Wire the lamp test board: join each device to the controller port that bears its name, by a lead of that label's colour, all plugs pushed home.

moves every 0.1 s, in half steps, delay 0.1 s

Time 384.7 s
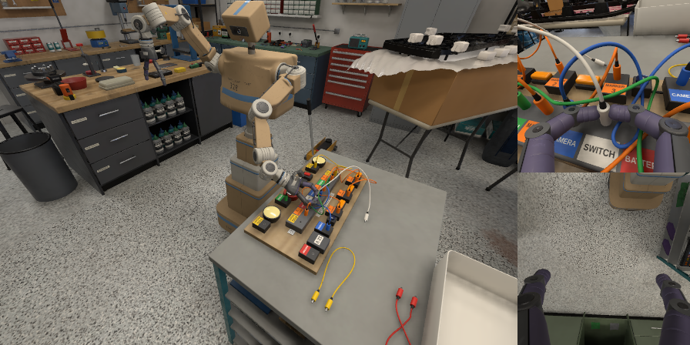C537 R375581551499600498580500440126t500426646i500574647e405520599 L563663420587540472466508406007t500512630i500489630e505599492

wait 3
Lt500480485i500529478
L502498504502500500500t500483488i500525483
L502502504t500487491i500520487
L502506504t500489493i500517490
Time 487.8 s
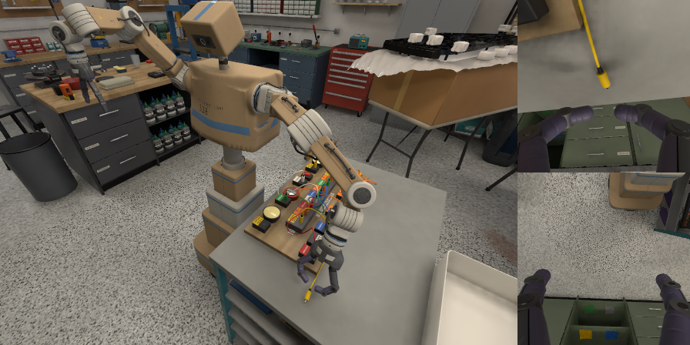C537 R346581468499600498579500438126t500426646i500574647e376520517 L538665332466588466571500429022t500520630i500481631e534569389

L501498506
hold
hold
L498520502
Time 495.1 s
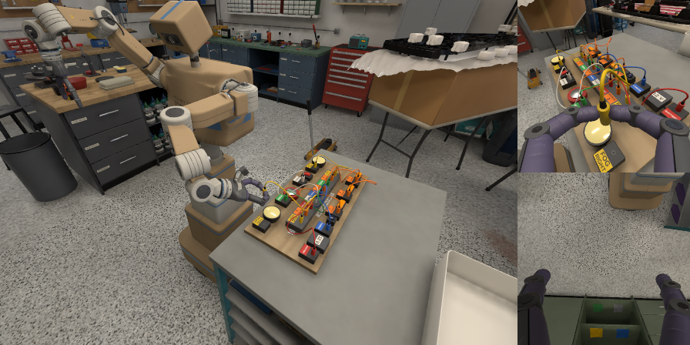C537 R317581480499600498579500438126t500426646i500574647e348519528 L508629395582542539540507409008t500513630i500489630e439579421

hold
hold
hold
hold
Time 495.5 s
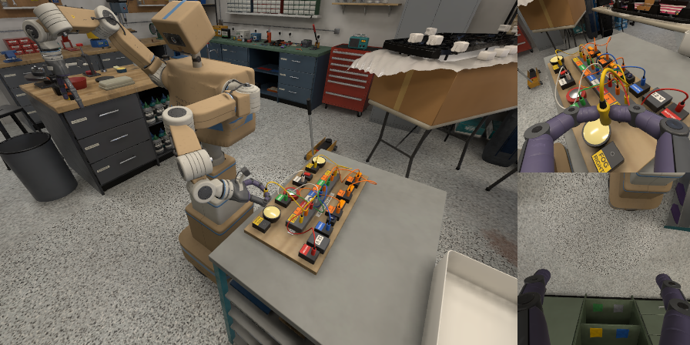C537 R317581479499600498579500438126t500426646i500574647e348519528 L509629395582542539540508409008t500513630i500489630e439579421

hold
hold
hold
L500520504
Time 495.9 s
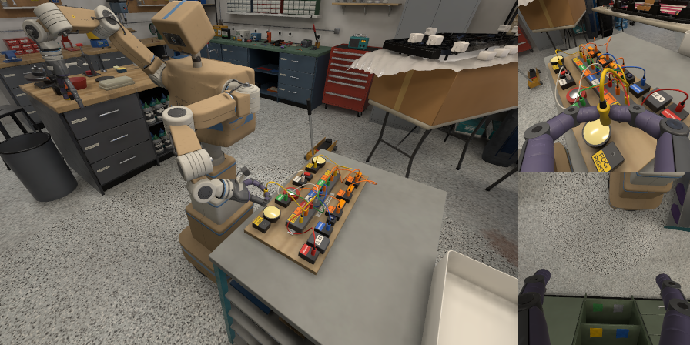C537 R318581479499600498579500438126t500426646i500574647e348519528 L509629395582542539540508409008t500513630i500489630e439579421

L500544504500500498500
L500568502502500496500
L500578502504500496500
L500584502502500496500t500488492i500515492
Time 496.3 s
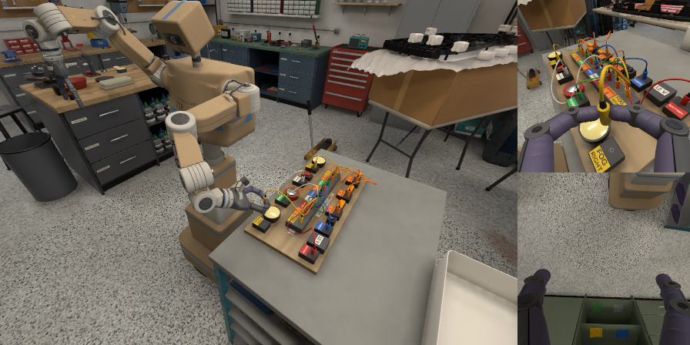C537 R317581479499600498579500438126t500426646i500574647e348519528 L509640395583540540540508409008t500513630i500489630e441583419

L502584502502500496500t500486491i500518490
L502568504t500485489i500521487
L500548504t500483487i500524484
L500524504t500481486i500526482
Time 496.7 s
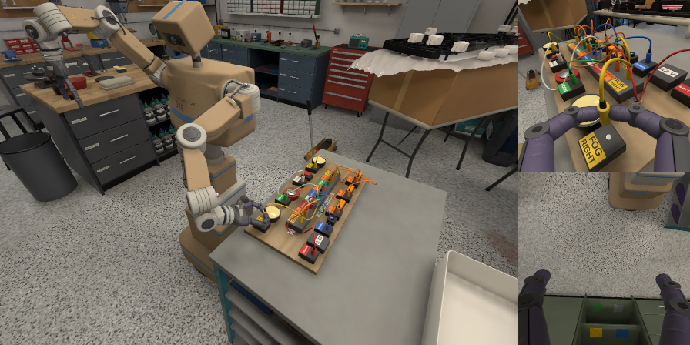C537 R318581479499600498579500438126t500426646i500574647e348519528 L509656394584537541541508409008t500513630i500489630e448591415

Lt500484488i500522486
Lt500487491i500517491
L500496502t500490493i500514493
hold
hold
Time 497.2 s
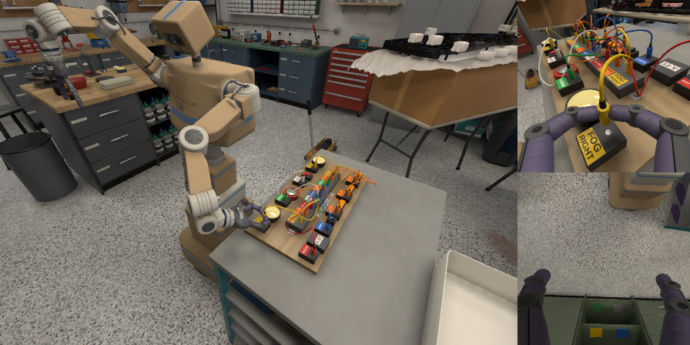C537 R318581479499600498579500438126t500426646i500574647e348519528 L509658394584537541541508409008t500513630i500489630e450593414

L500502504
L500506504498500500500
L502508504
L502508502498502500500
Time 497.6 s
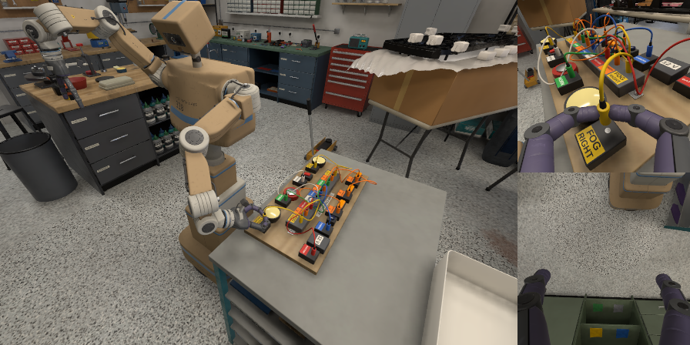C537 R318581479499600498579500438126t500426646i500574647e348519528 L509659394583537540541507409008t500513630i500489630e450593414

L500510502
L500510504
L502508504
L502504504
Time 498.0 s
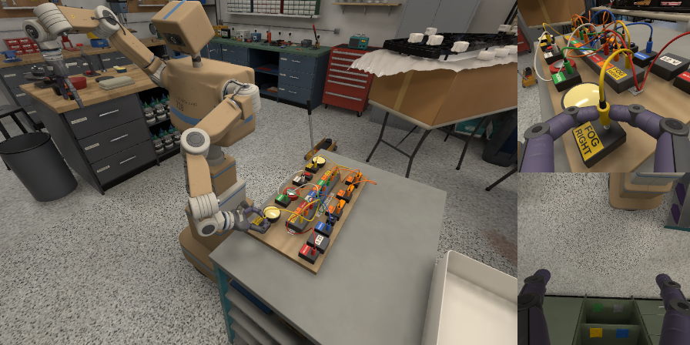C537 R318581479499600498579500438126t500426646i500574647e348519528 L509662394584538539540507409008t500513630i500489630e450595414

L502502504
L500502504
L500502502
L502504502
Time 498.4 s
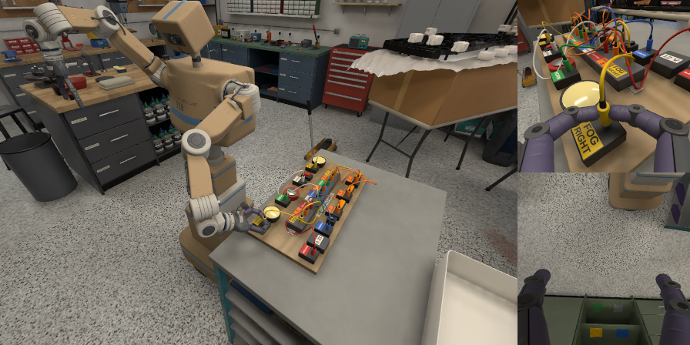C537 R318581479499600498579500438126t500426646i500574647e348519528 L509663394584538539540507409008t500513630i500489630e451596414

L502504504t500488492i500515492
L502504504t500487491i500519490
L502506504t500485489i500521487
L502506504t500483487i500524484
